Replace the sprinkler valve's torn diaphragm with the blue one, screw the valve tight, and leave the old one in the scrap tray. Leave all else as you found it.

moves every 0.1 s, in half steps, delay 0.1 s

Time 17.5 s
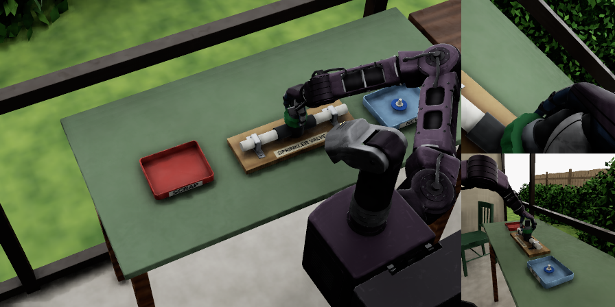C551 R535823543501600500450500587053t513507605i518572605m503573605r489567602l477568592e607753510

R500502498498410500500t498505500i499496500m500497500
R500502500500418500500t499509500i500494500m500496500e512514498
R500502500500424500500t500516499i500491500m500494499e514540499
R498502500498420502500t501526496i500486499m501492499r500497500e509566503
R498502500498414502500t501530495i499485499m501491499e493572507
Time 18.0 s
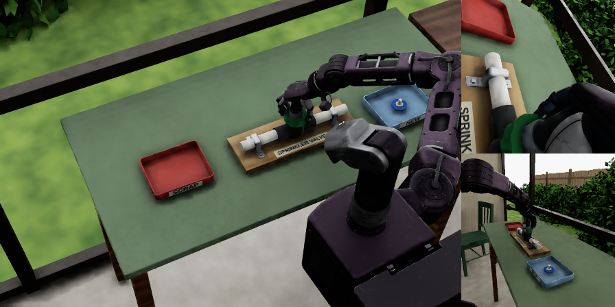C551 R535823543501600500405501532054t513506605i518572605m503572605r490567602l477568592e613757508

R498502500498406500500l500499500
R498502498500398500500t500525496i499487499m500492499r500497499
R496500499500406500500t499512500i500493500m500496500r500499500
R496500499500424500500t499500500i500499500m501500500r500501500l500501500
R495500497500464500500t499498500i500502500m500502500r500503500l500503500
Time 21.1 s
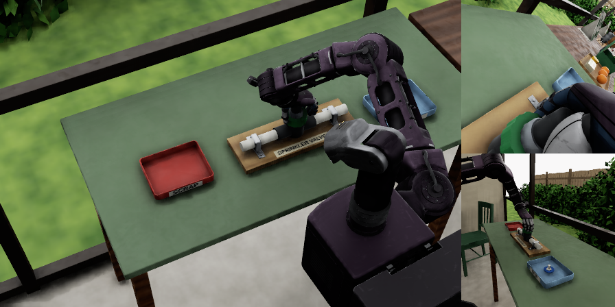C551 R535823543500600501576500564053t513508605i518573605m503573605r489569602l477571592e571743509

R500500498500466500500t502534491i500478497m500486498
R500500498500444500500t501527495i500482499m501490499l500498500
R500500500500422500500t500518497i500487499m501492499
R500502498500404500500t499512499i500490500m501494500r500498500e594512511
R498502498500396500500t499508499i500493500m500495499e625546516
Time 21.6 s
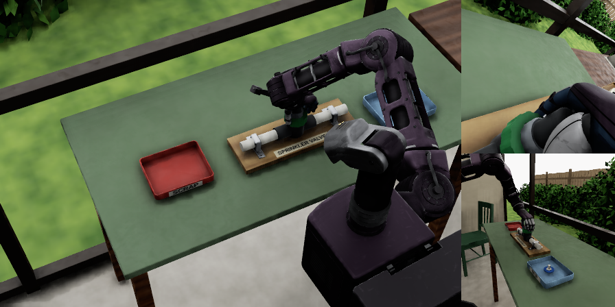C551 R535823543500600500549500587053t513508605i518574605m503573605r489567602l477568592e577740509

R498502498498394500500t499506500i500495500m500496500e638572512
R500502498498394500500t500507500i500494500m501495500e626572500
R500502498500394502500t501515499i500491500m501494499
R500502498500396502500t502525497i500486500m501491499e578532484
R499502496498398500500t502532494i500483499m500490499r500498499
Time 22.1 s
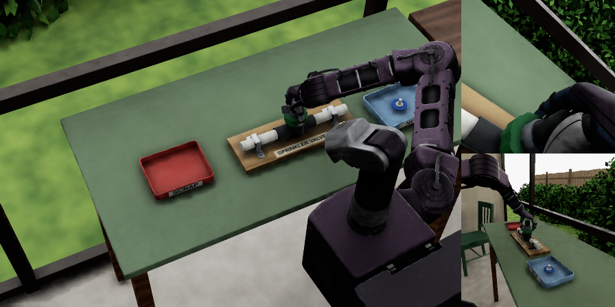C551 R535823543501600500471501596055t512506605i517573605m503573605r489566602l477568592e606752510

R499504496498406500500t502531494
R498502498500418500500i500483498m501489498r501496499
R496502499500424500500t502527495i500484498m501490498e510532500
R496502499500420500500t502525496i500485499e505562505
R498502498500414500500t502524496i500488499m500492499r500498500
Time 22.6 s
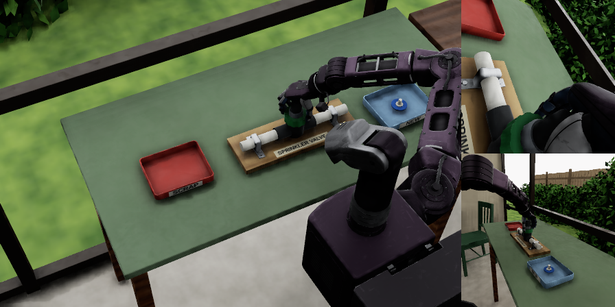C551 R535822543500600500409500542053t512507605i518572605m503572605r490565602l477568592e614756508

R498502498500406500500t501520498i500491500m500494500r499500500
R497502496500400500500t500518498
R497502496500402500500t499511500i500494500m500496500
R495502497500418500500t500502500i500499500m500499500r501500500
R497502496500452500500t500498500i500502500m500502500r501502500l500502500
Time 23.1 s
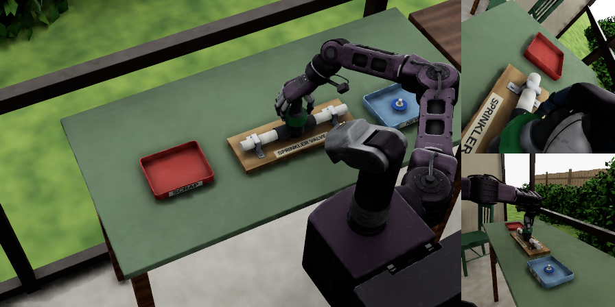C551 R536822543500600500406500467054t514506605i518573605m503572605r489565602l477568592e606768511

R497502496500496498500t500497500i500504500m500504500r501504500l500504500
R500502498500540498500t499492500i500509500m500509500r500514500l500511498
R500502498502578498500t498492500m500508500r500514500l500511497
R502502498502598498500r500512500
R500500498502600500500t499500500r500505500l500504498
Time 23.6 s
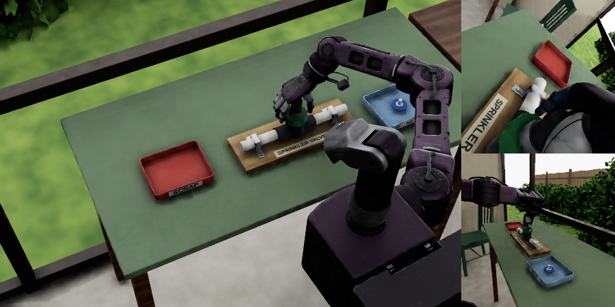C551 R535823543501600500404501472071t513497605i518580606m503579606r490577602l477578590e607768511

R498500498500592502500e532446486
R497500496500586502500l500501500
R499500496500582500500e509470494
R497502496500582500500
R498502500502592500500
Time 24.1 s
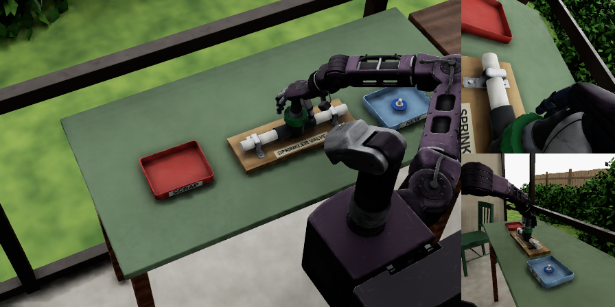C551 R536822543501600500412501547072t513497605i518582605m503581605r490582602l477583589e615759508

R496500501502604502500
R498500500502614502500
R496500501502616502500e425490522
R498502498502614500500e398454519
R498500498502612498500e380434512
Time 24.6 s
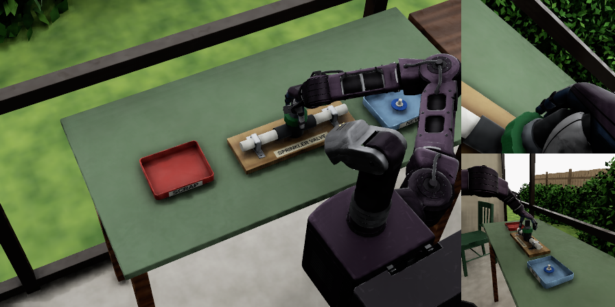C551 R535822543500600499469500595072t513497605i518582605m503581605r490582602l477582589e606760511

R500500500499614496500e370428499
R500498500500614498500t500503500i500496500m500496500r500495500l500496502e363428486
R500498500502594498500t500511500i500488500m500488500r500488500l500489503e387446480
R498496498502568498500r500488500e417468480
Rt500509500i500489500m500488500r500489500l500493501e455482488
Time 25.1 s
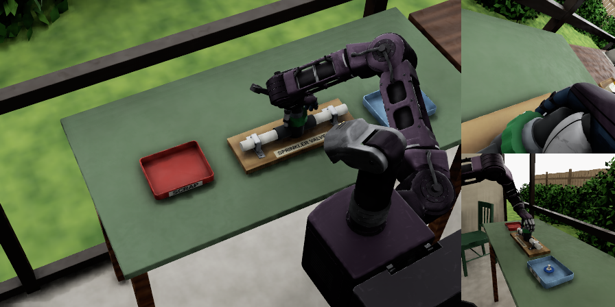C551 R535823543499600500564500577064t513501605i518577606m503577606r490576602l477577591e577744510

R499500496500500500500t500502500i499498500m500499500r500497500
R499500496500468500500t501518499i499491500m501495499e511480496
R499500496500442500500t502534494i499483499m501491498
R500500498498420498500t502539490i499478497m501488497
R500500498498404498500t502539489i499476496m501486497r500499500l500499500e596518513
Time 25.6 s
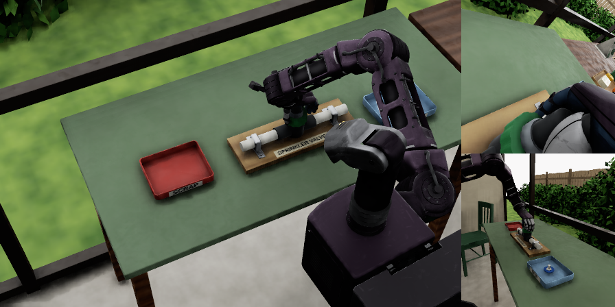C551 R535822543500600500565500576054t513507605i518573606m503573606r490568602l477570592e575740508

R498502498498394500500t502537489r500498500l500497500e629552517
R498502498500392502500t501533492i500478497l500498500e640574511
R500500500500394502500t501526495i500483499m501489499e626570498
R498500500500394500500t501518498i500488499m501492499r500497500e599552488
R498502498500398500500t501512499i500491500m500494499r500498500
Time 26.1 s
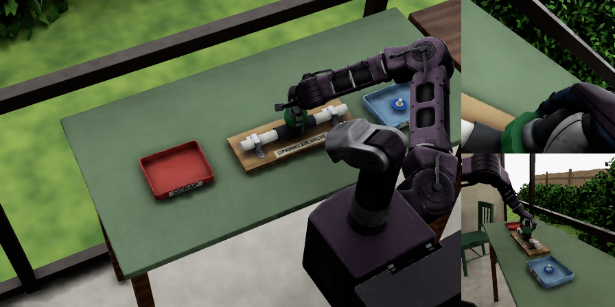C551 R535822543500600499478501597053t512508605i518573605m503573605r490568602l477568592e602750511

R498502498500398500500t500508500i500494500m500495500r500499500
R500502498498408500500t500507500
R500502498500416500500t501514499i500491500m501494499e517508495
R498502498500424500500t501524497i500486499m501492499r500498500e511540502
R498502498500420500500t503537492i499480498m501489498r500495499e507568505
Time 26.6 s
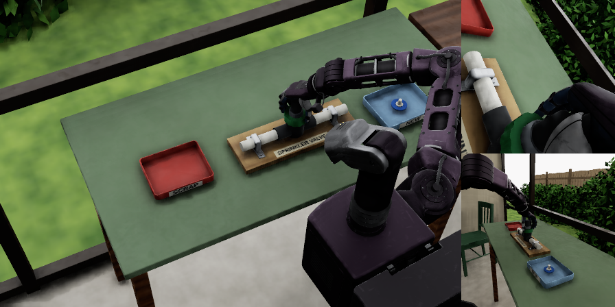C551 R535822543501600499418501557054t512506605i518573605m503572606r489566602l477568592e613754508

R498502498500416500500t503538491i499480497
R498502498500408502500t502535492i499481497l500499500
R497502496500400500500t501531494i500483498r500499500
R495500497498402500500t499518498i500490499m500494499
R495500497498420500500t500501500i500499500m500499500r500499500l500501500
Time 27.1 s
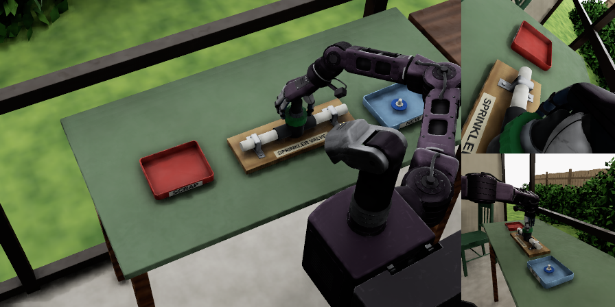C551 R536822543500600500402500481052t514507605i518572605m503571605r489564602l477567592e609767510

R497500494500446500500t500498500i500502500m500502500r500502500l500503500
Rt499497500i500504500m500505500r500505500l500505500
R497502496502490498500t499496500i500506500m500508500r500512500l500508499
Rt498496500m500506500r500513500l500508499
Rm501503500l501505499
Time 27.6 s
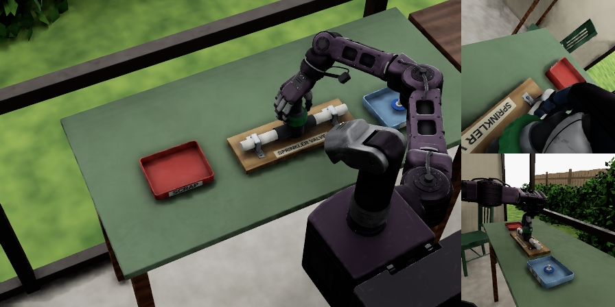C551 R535822543500600500417500444062t514502605i518576605m503576605r489570602l477573592e600770512

Rt499500500
R500500498l500502499
R500500498500510500500t500498500i500503500m500503500r500503500l500504498
R500502498500528500500
R502502500500554500500
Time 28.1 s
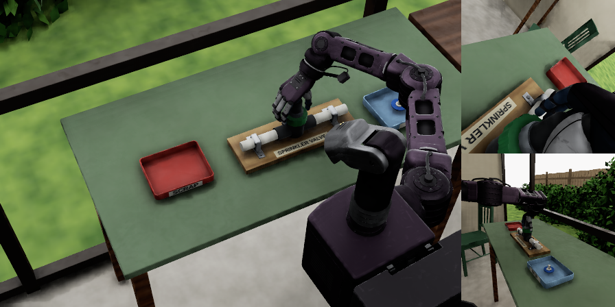C551 R535822543500600500416500445068t513499605i518579605m503579605r489580602l477578590e600770512

R500502500500582500500e566476484
R500500498502598500500
R499500496502598500500l499503499
R499500496500592502500e534452486
R498502498500586502500
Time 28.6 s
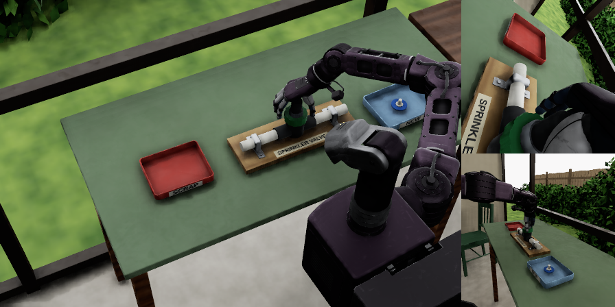C551 R536822543501600501400501507072t513497605i518581605m503582605r489582602l478580590e613764509

R498500498500582502500e506482497
R498500498500582500500
R500500500500594500500
R498500500502606502500
R496500501502614502500
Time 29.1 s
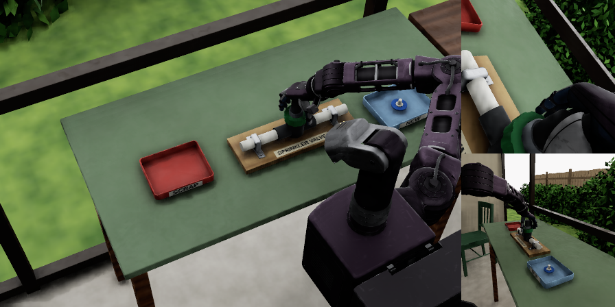C551 R536822543501600499430501571072t513497605i518581605m503582605r489582602l477582589e614760508

R496500501502616500500e416480521
R496502499502616498500e394450519
R498500498502614498500e378430510
R500500498502616498500e367424498
R502500500502612498500t500505500i500494500m500494500r500494500l500495502e367430485
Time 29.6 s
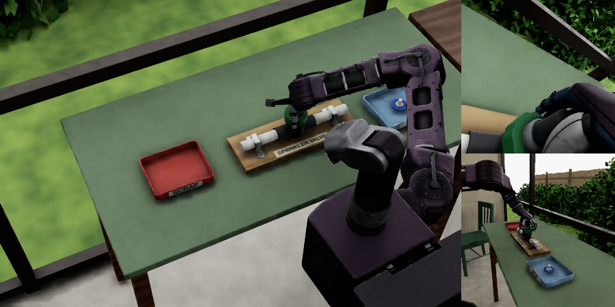C551 R535822543499600499518501598072t513497605i518581605m503582605r489582602l477582589e594753512

R500496502502592498500t500511500i500488500m500488500r500488500l500489503e391452481
R500496500500566498500t500511500i500488500m500488500r500488500e421468482
R500498498500528498500t500510500i500489500m500489500r500489500l500493501
R499500496500496498500t500504500i499497500m500498500r500497500e484480491
R499500496500464500500t501521498i499490500m500495499e511478494
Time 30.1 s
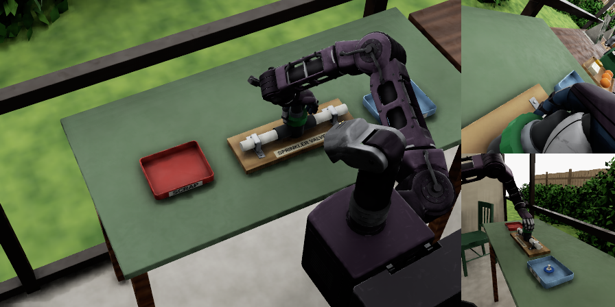C551 R535822543500600500575500567055t513505605i519572605m503572606r489569602l477571592e572742509

R497500496500440500500t502536493i499482498m500491498
R500500498498418500500t502540490i499478497m501488498e564490505
R500502498498402498500i499476496m501486497r500498500l500498500e602520514
R500502498500394500500t501534491i499477496l500497500e629552517
R500502498500390502500t500528494i499481498m501489498e638572510
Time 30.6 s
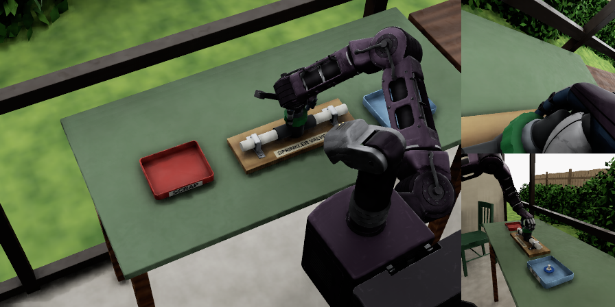C551 R535822543500600499531500595052t514508605i518573605m503573606r489568602l477569592e583740509

R500500500500392502500t499521497i499486499m501491499r501497500e626570498
R500502500500392500500t499515498i500489499m501493499r501498500e605554487
R500502500500396500500t499511499i500492499m501495499
R500502498498400500500t498507500i500494500m501496500r500499500
R500502498498408500500r499500500
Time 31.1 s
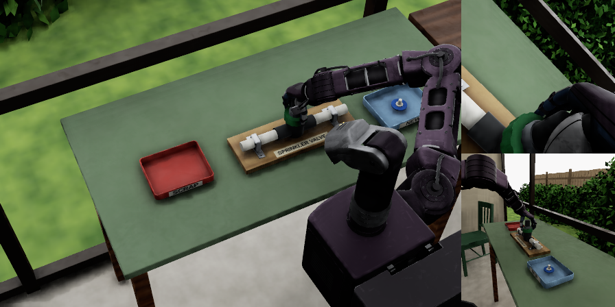C551 R535822543501600500444500583054t513506604i518572605m503572605r490567602l477567592e610753509

R500502498500416502500t499511499i499493500m500495499e518516497
R498502500500422502500t501518499i499489500m500493499r500499500e514548501
R498502500498418500500t502528496i499485499m500491499r501496500e507574505
R500500500498414500500
R500502500498406500500t500527496
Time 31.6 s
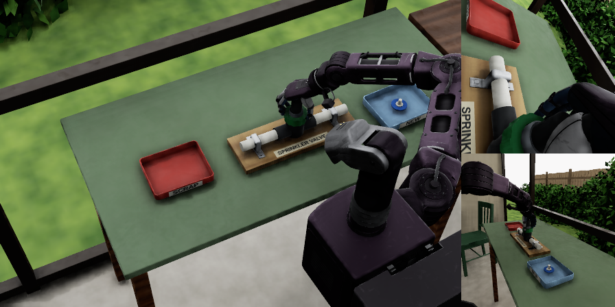C551 R535822543501600500403501525053t513506605i518571605m503571605r489566602l477567592e614760509

R498502498500400500500t499523497i500487499m501493499
R498502498500406502500t499511500i500494500m500496500r500499500
R496500499500426500500t499500500i499500500m500501500r500501500
R496500499500464500500t500498500i500502500m500502500r500503500l500503500
R498502498500508498500t499496500i500504500m500505500r500505500
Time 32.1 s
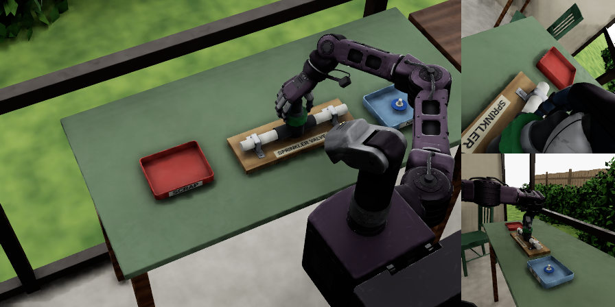C551 R536822543499600500412500452055t515505605i518572606m503572606r489565602l477567592e603769512

R500502498500554498500t498493500i500510500m500509500r500516500l500514497e545486490
R500502498500588498500t497492500i500508500l500513497
R500502498500600500500t499496500
R500502498502598500500
R500500498502590500500t500502500e528458489
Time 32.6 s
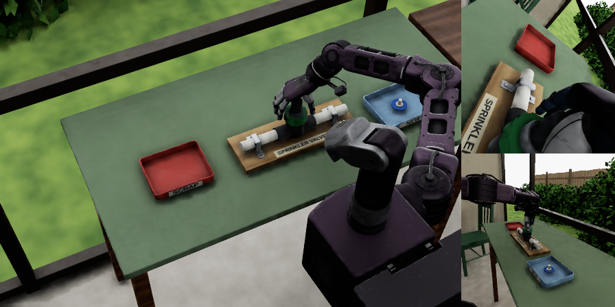C551 R535822543501600500401501486073t513496605i518581606m503581606r489581603l476581589e611766510

R497500496500586500500
R497500496500584502500
R497500496500588502500
R498500500502600502500
R496500501502610500500
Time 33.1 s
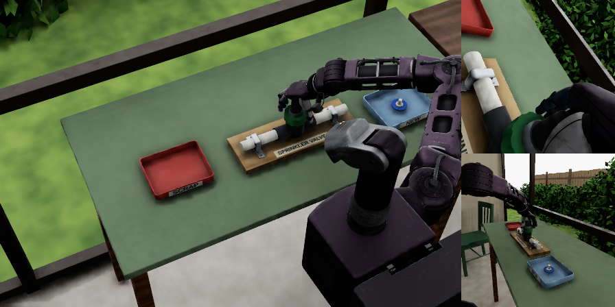C551 R536822543501600499423501563072t513497605i518582606m503581606r489582602l477582589e615759508

R496500501502614500500e435502520
R496502499502614500500e416478521
R498502500502614500500e391444516
R500500500502614498500e373424507
R500500500502616498500e364420492
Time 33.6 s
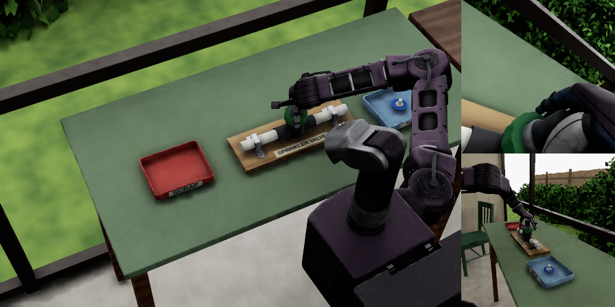C551 R535822543499600499504501600072t513497605i518582606m503581606r489582602l477582589e599756512

R500498500502608498500t500508500i500491500m500491500r500491500l500493503e373434482
R500496500502586498500t500511500i500489500m500489500r500489500l500489503e399456480
R500498498500558498500i500489500m500489500r500489500l500489502e432476484
R500500498500530500500t500509500i500499500m500493500r500490500
Rt500508500i499496500m500497499r500497500l500499500
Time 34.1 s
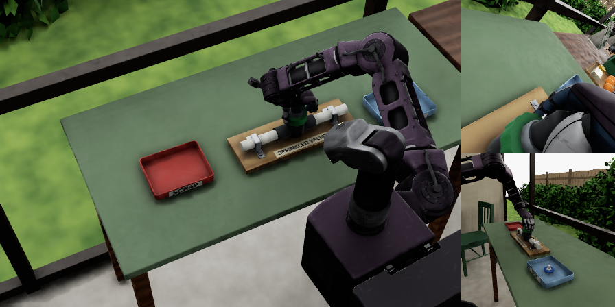C551 R535822543500600500573500568056t513505605i518573606m503573606r489572603l477571592e573743509

R499500496t501524497i499487499m501493498
Rt503538491i499479498m501489498
Rt503538490i499478497m500488498
R500500498500494500500t503539489i499476496m500485497r500498500l500497500
R500500498500484500500t502537490r500497500e501486496
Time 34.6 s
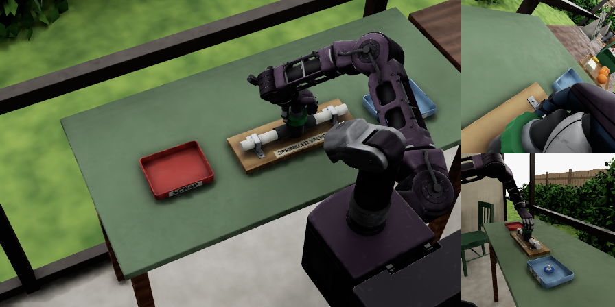C551 R535822543500600500576500564053t513508605i518573606m503573605r489569603l477570592e572742509

R500498498500466500500t501530493i499481497m501488498
R500498498500444498500t500521497i499486499m501491499r500497499
R500498498500422500500t499514498i499490499m501493499
R500500498498406500500t499510499i499492500m501494500r500499500e591510510
R499500496498396500500t498507500i500494500m501495500e625544516
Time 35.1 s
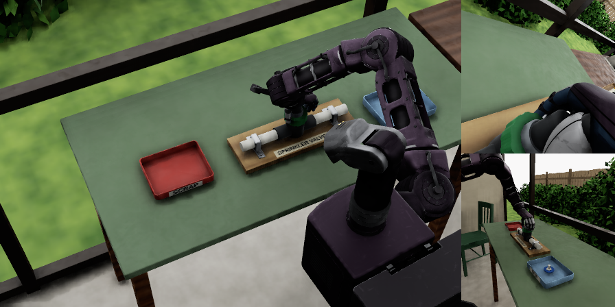C551 R535822543500600500549500587053t514507605i518573605m503573605r489567602l477567592e577739508

R499498496500392500500t498505500i500495500m501496500r501500500e636570512
R500498498500394502500t499509499i500492500m500494499e628570499
R500498498500392502500t500518498i499488500m500492499r501499500e606556489
R500498498500396500500t501529495i499483498m500489498r500498500e579540486
R500500498500398500500t501530494r500497500
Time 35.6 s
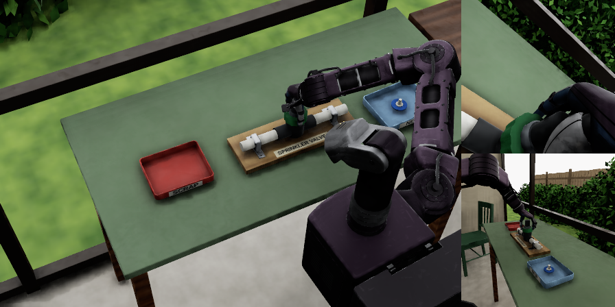C551 R535821543500600500463501593054t513506605i518572605m503573605r490567602l477567592e606752510

R500500498498406500500t500528495l500499500
R500498498498416502500t500524497i500486499m501491499
R498498500498422502500t499517498i500489499m501493499r500499500
R498498500498422500500t498512499i500492500m501494499
R498498498500418500500t498509499i500494500m501495499
